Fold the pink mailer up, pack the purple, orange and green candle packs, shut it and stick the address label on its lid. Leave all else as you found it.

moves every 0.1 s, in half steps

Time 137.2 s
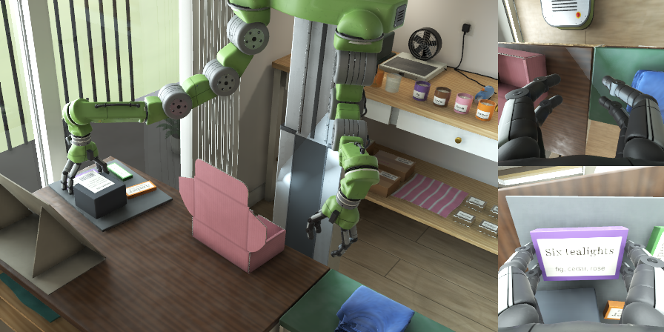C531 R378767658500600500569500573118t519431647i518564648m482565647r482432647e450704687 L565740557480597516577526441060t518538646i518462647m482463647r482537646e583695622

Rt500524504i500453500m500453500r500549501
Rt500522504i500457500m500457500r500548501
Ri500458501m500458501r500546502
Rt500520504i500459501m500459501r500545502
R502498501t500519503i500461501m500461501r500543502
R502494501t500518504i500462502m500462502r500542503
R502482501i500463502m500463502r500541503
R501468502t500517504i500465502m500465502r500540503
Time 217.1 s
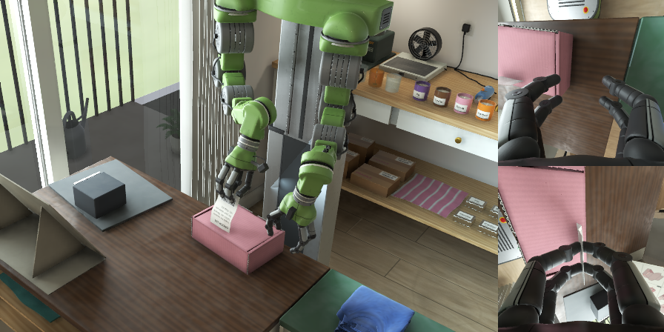C531 R499733592470591470437458435000t518495643i518505643m482506644r482496643e501699683 L538741559479597516576526441060t518538646i518462646m482462647r482538647e568700621

R519524522
R519524522r500527483
R517526521
R515528521
R514530518
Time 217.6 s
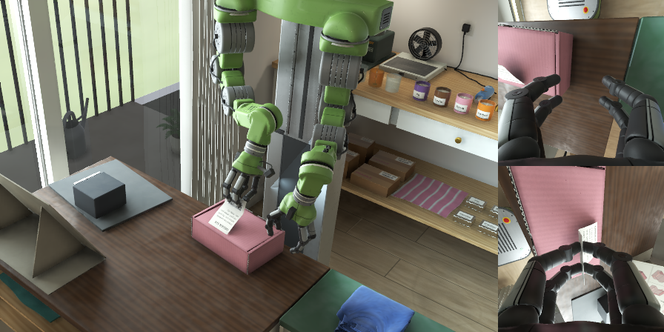C531 R503740597470591470437458435000t518495643i518505643m482506643r482496643e502701688 L538741559479597516576526441060t518538646i518462646m482462647r482538647e568700621

R514530516
R512530516
R509526513
R506524508502500499500
R503520505508500492500
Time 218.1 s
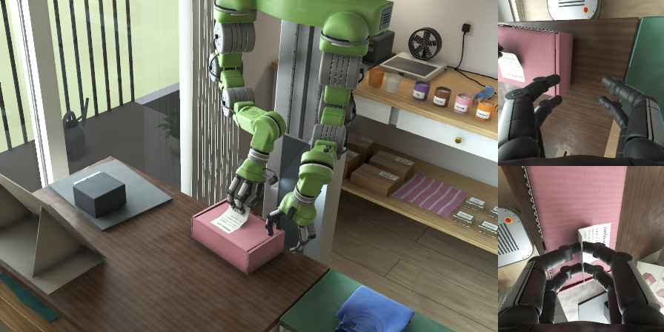C531 R506748600471591471437458435000t518495643i518505643m482506643r482496643e502704691 L538741559480597516576526441060t518538646i518462646m482462647r482538647e568700621

R499514502514500485500
R494506498523500477500
R493504496529500471500
R491502493529500469500
R493502496526500472500
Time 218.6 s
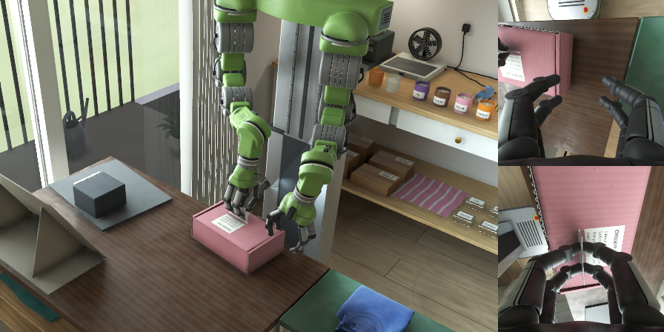C531 R506750599490599490431486429000t518495642i518505643m482506643r482496643e500699681 L538740559480597516576526441060t518538646i518462646m482462647r482538647e568700621

R495504496520500481500
R496504499514500487500
hold
hold
R501504504500500500500
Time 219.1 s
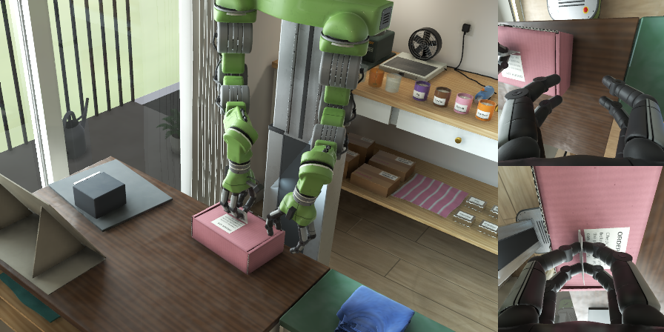C531 R505750599501600501430501429000t518495642i518505643m482506643r482496643e499695675 L538741559480597516576526441060t518538646i518462646m482462647r482538647e568700621

hold
R499498502
hold
hold
hold
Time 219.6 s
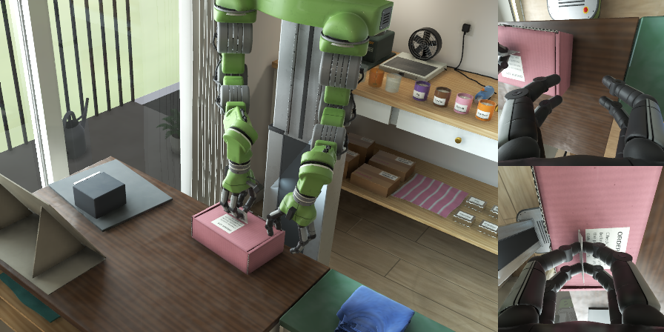C531 R505750599501600501430502429000t518495643i518505643m482506643r482496643e499695674 L538741558479597516576526441060t518538646i518462646m482462647r482538647e568700621

R501502504t500514492i500473481m500470478r500523486
R501506504t500506497i500488493m500486492r500510495
R499506504501500498500t500499500i500501500m500501500r500499500e499510496
R499506504503500497500t500498500i500502500m500502500r500498500e498514493 Le499500498
R499510502505500497500t500497500i500502500m500503500r500497500
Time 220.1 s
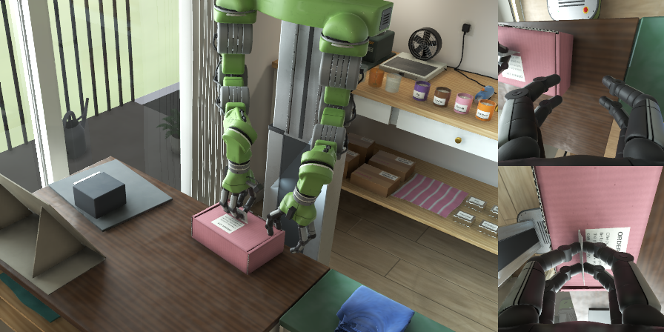C531 R505750599502600502430503429000t518494642i518507644m482508644r482495642e498696674 L538741559480597516576526441060t518538646i518462646m482462647r482538647e568700621

R499512502505500495500r500497501
R499514504506500493500t500497501
R501514504506500493500m500499500
R501516504505500495500i500499500m500498500
R502514507505500497500t500492504i500502500m500501500r500491505
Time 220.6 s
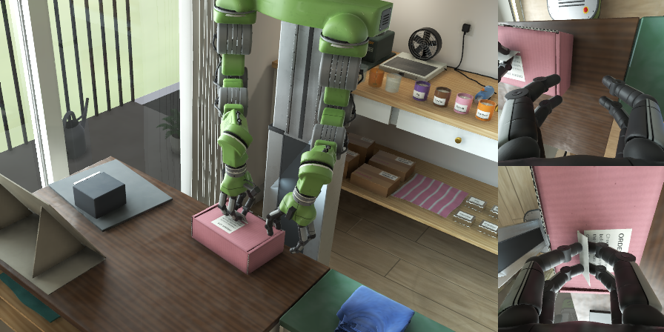C531 R505751598507600506430509429000t518495640i518509644m482511644r482497640e498696671 L538741559480597516576526441060t518538646i518462646m482462647r482538647e568700621

R504508507502500501500t500485506i500507501m500505501r500484507
R504504509499500504500t500481508i500509502m500507502r500479508
R507496512496500505500t500479508m500507502r500476508
R510492515494500507500t500481506r500478507
R512486516494500507500t500489502r500485503
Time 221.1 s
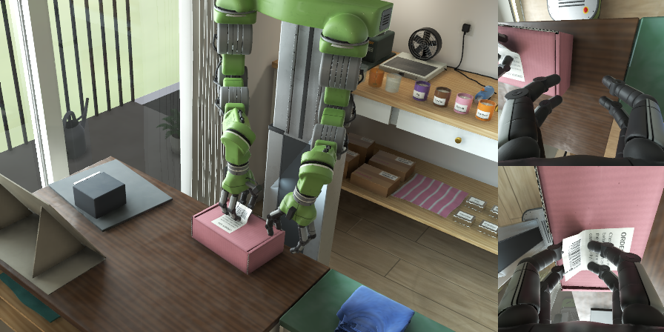C531 R506750599504600504430505429029t518473649i518518646m482518646r482477648e498696674 L538741559479597516576526441060t518538646i518462646m482462647r482538647e568700621

R516480519495500505500r500491501
R519478522495500503500t500503499m500499500r500502499
R521474522497500503500t500513496i500494498m500493498r500516495
R517468521t500518495i500488496m500488496r500523493
R514466516t500512496i500490497m500491497r500517495
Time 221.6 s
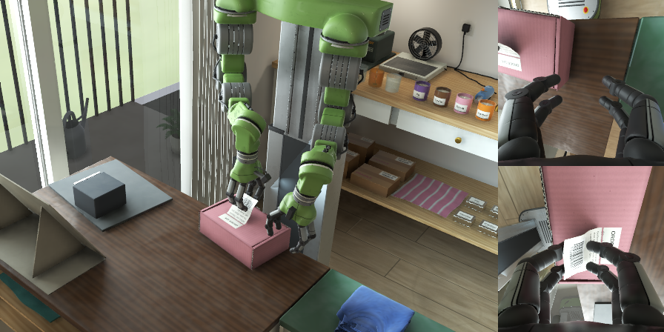C531 R510744604500600500430500429016t518481646i518513645m482513645r482483646e500695679 L538740559480597516576526441060t518538646i518462646m482462647r482538647e568700621

R509474511500500500500t500505499i500495499r500508498
R504482507m500500501
R501488504t500499501i500498499m500501501r500501500
Ri500499500m500502502r500500501
Rt500500501i500499500m500501501r500501501
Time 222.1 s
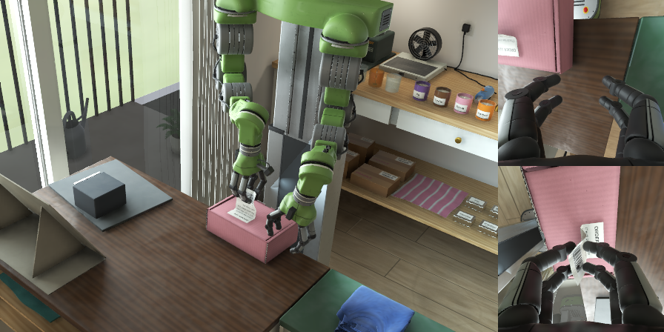C531 R511740605500600500430500429009t518485645i518511644m482510644r482489645e500695679 L538741558480597516576526441060t518538646i518462646m482462647r482538647e568700621

Rr500500501
R501500504t500496501i500508502m500508501r500491501
Rm500508502r500489502
Rr500488502
Rr500492501
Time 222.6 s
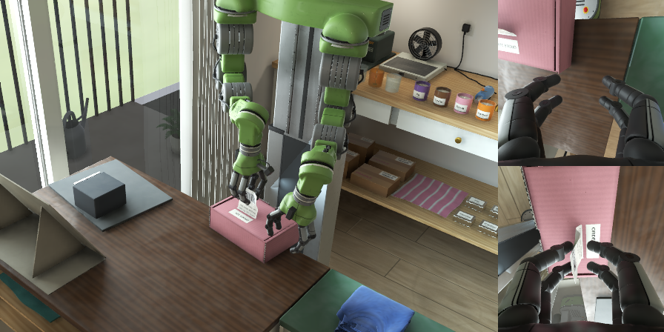C531 R512740605500600500430500429020t518481646i518517646m482517647r482481647e500695680 L538741559479597516576526441060t518538646i518462646m482462647r482538647e568700621

Rr500494500
Rm500501500r500497500
Rt500498500i500503500m500503500r500497500
R499494502r500498500
R499488502t500498500r500499500
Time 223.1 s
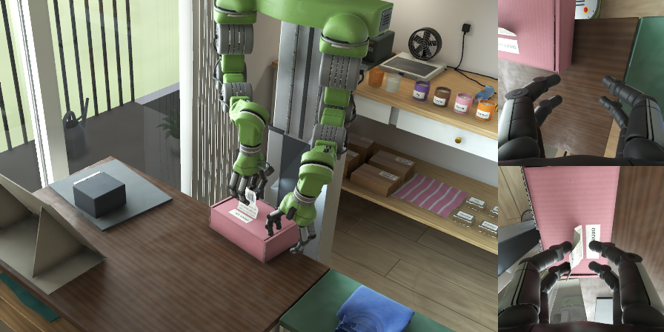C531 R512740605500600500430500429024t518480646i518520647m482520647r482476647e500695679 L538741558479597516576526441060t518538646i518462646m482462647r482538647e568700621

R501478502
R504470501r500501500
R504462501500502500500r500502499
R501460502r500503499
R501466504r500504499
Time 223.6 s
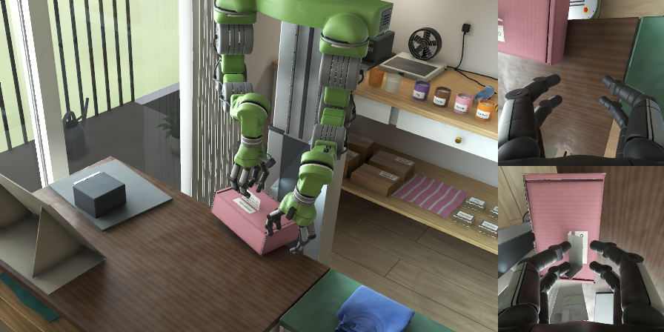C531 R512732605500600500429500429027t518479646i518521647m482521647r482475647e501693678 L538741558479597516576526441060t518538646i518462646m482462647r482538647e568700621

R501474504r500504499
R501484502r500504499
Rr500504499e500486500
Rr500504499
hold
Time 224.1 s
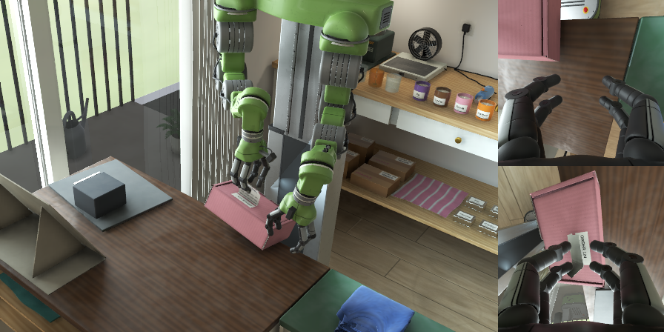C531 R512729605500600500429500429027t518479646i518521647m482521647r482479647e501691677 L538740558480597516576526441060t518538646i518462646m482462647r482538647e568699621

hold
hold
hold
hold
hold
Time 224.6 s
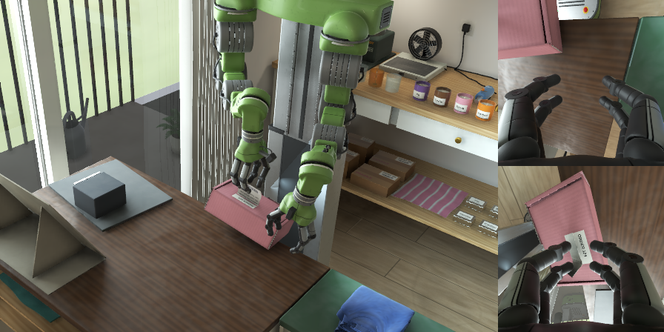C531 R512729605500600500429500429027t518479646i518521647m482521647r482480646e501691677 L538741559480597516576526441060t518538646i518462646m482462647r482538647e568700621

hold
hold
Rr500501500
hold
Rr500499500
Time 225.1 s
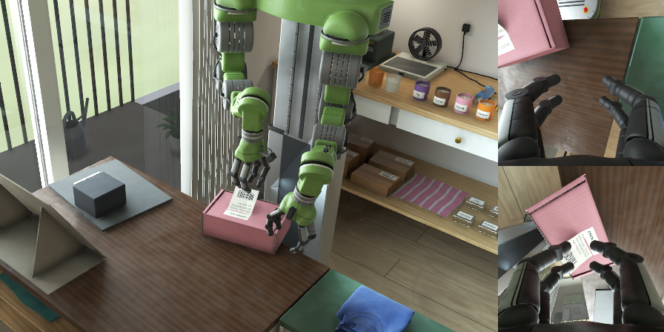C531 R512729605500600500429500429027t518479646i518521647m482521647r482481646e501691677 L538741559480597516576526441060t518538646i518462646m482462647r482538647e568700621

hold
hold
R504504516498494501500t500501500i500499500m500498499r500500501
R510510530495486505500t500502500i500497500m500496499r500502500
R520518549490476508500t500507498i500490497m500489497r500510497
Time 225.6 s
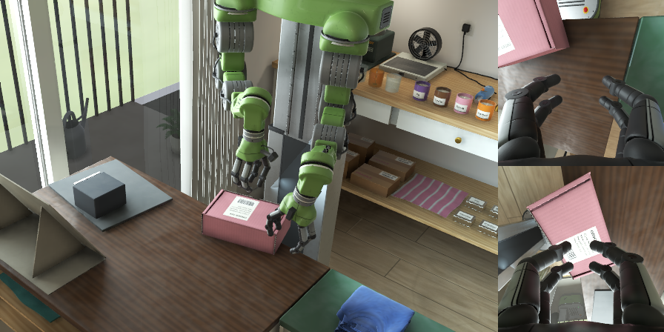C531 R513730607499600498433498426025t518479646i518520647m482520646r482480647e501693680 L538741558480597516576526441060t518538646i518462646m482462647r482538647e568700621

R526522565487470509500t500501500i500498500m500498500r500503500
R529528576485464510500m500502501r500499501
R528532578485462510500t500498501
R529538574482468512500i500502501
R527544570480476511500
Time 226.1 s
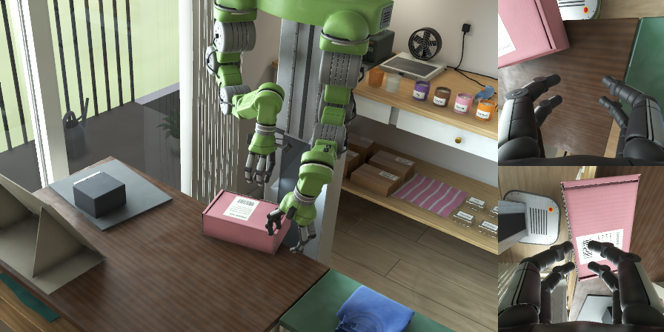C531 R520737625492598482458480411021t518481646i518518646m482519647r482482647e499707701 L538740559479597516576526441060t518538646i518462646m482462647r482538647e568700621

R522552562478486511500r500499500
R520556555476492512500
R517558544476498510500
R513558535477500508500
R507556521481500507500
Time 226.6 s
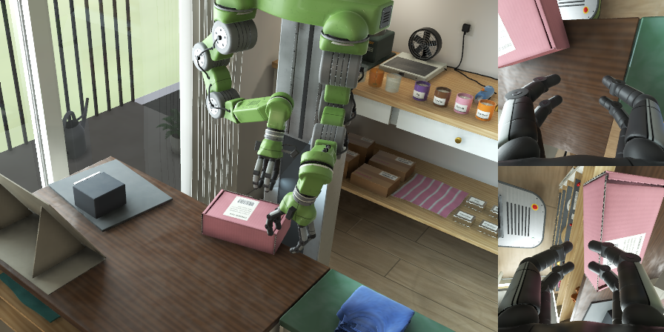C531 R525752637485591461467458415022t518481646i518519647m482519647r482481647e488718718 L538740559480597516576526441060t518538646i518462646m482462647r482538647e568700621

R502552507486498506500
R500550500489500503500
R499546498489500503500
R499534498
R500522500496500501500
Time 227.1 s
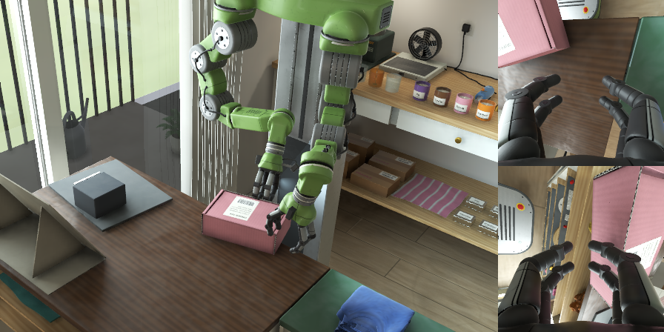C531 R525764636481585452470448420022t518481646i518519647m482519647r482481647e483721721 L538741559480597516576526441060t518538646i518462646m482462647r482538647e568700621

R499510502
hold
hold
R499500498
R497502495
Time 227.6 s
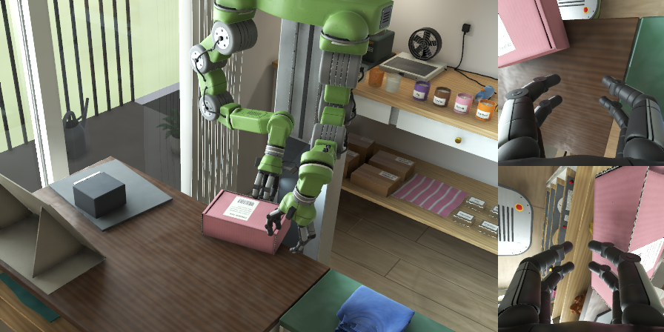C531 R524765636481585451469447421022t518481646i518519647m482519647r482481647e483722721 L538741559480597516576526441060t518538646i518462646m482462647r482538647e568700621

R496502491
R495502486
R493502479498502499500
R494500476498504499500
R495500474500506500500
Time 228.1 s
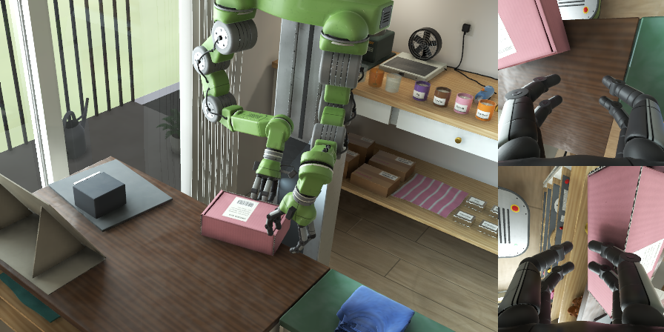C531 R523766631480585451468447422021t518481646i518518647m482519647r482481647e485722720 L538740559480597516576526441060t518538646i518462646m482462647r482538647e568700621

R495500472499508502500
R495500472499510502500
R496498470500510500500i500501500
R496498470500510500500
R494498469500508500500
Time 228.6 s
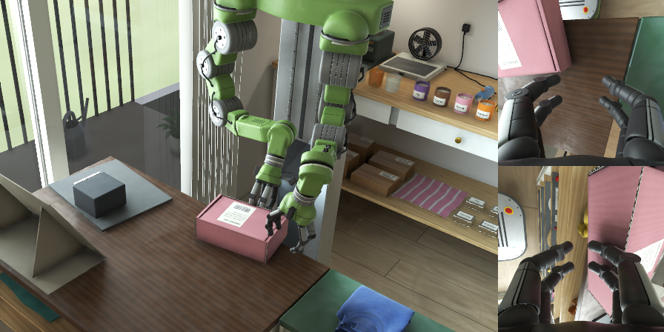C531 R522766622475585453461447424021t518481646i518518647m482519647r482481647e491724714 L538741559480597516576526441060t518538646i518462646m482462647r482538647e568700621

R493498471500508500500
R495498472498510499500
R495498472498510499500
R495498472500508500500
R495498474500508500500i500502500
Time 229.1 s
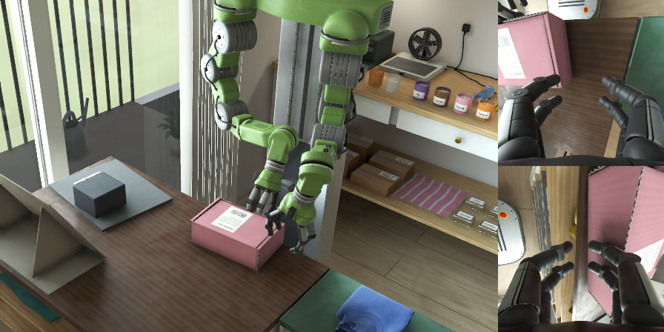C531 R520766614472585455456447428022t518481646i518519647m482519647r482481647e496724707 L538741559480597516576526441060t518538646i518462646m482462647r482538647e568700621

R496498476500508500500i500501500
R500496485
R502492499498502499500
R506484510
R508472515502500499500
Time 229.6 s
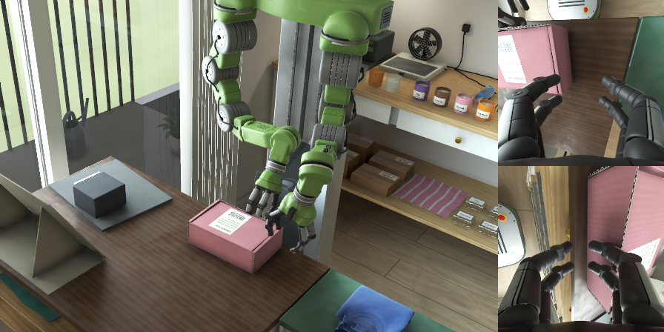C531 R521764612471585456453447429022t518481646i518519647m482519647r482481647e498724704 L538741559480597516576526441060t518538646i518462646m482462647r482538647e568700621

R508454515507500496500
R504442509510500492500
R497434497518500488500
R488430482523502485500
R477432465528502483500e524472421 Le500498500
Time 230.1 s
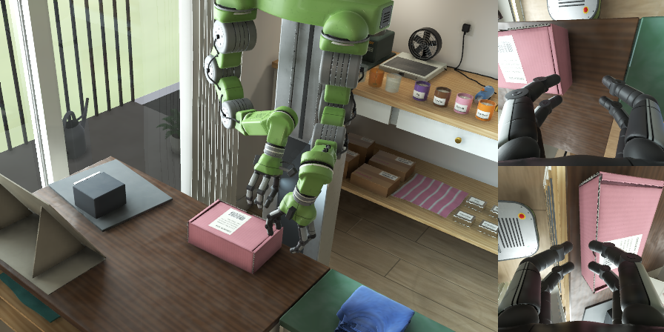C531 R520748612479593469448462423022t518481646i518519647m482519647r482481647e501718698 L538740559480597516576526441060t518538646i518462646m482462647r482538647e568700621

R465438453530500481500
R455450446531500479500
R449462451528500481500
R444478462526500482500
R445488474521500485500
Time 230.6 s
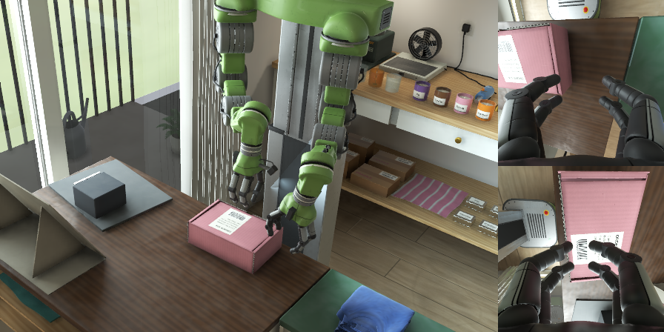C531 R508739599496600494444493417022t518481646i518519647m482519647r482481647e501705676 L538741558479597516576526441060t518538646i518462646m482462647r482538647e568699621

R456496486513500489500
R471500494508500494500
R485500500505500497500
Re497472503 Le499502498
hold
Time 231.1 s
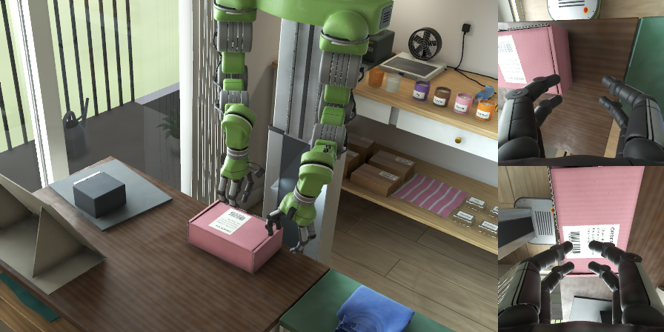C531 R503739598500600501444501417022t518481646i518519647m482519647r482481647e498698671 L538740558480597516576526441060t518538646i518462646m482462647r482538647e568700621

hold
hold
R499506504
R500518506500502500500
R499532504
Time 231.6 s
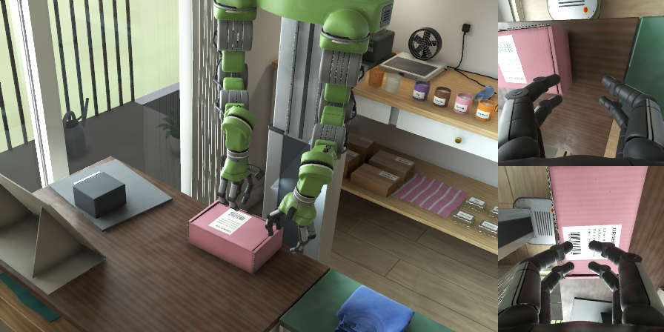C531 R503742598500600501444501417022t518481646i518519647m482519647r482481647e498698672 L538741558480597516576526441060t518538646i518462646m482462647r482538647e568700621

R498540501
R496542501
R496538499
R498532499
R499524502
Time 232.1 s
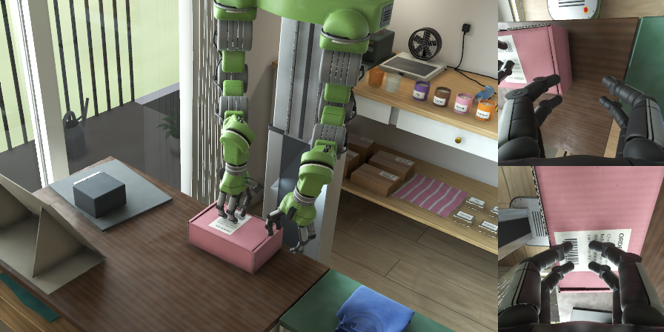C531 R502752597500600501444501417022t518481646i518519646m482519647r482481647e498704673 L538741558480597516576526441060t518538646i518462646m482462647r482538647e568700621

R501518504
R501518504
R500520506500500500500i500501501
hold
R500516506m500502501
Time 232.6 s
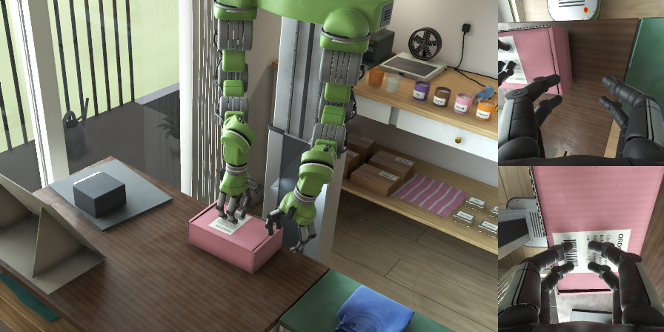C531 R502752597499600499444498417021t518481646i518518646m482518646r482481646e498705673 L538740559479597516576526441060t518538646i518462646m482462647r482538647e568700621

R501510504
R499500504r500501500
R498490501
R491484489i500502501m500502501
R483482479
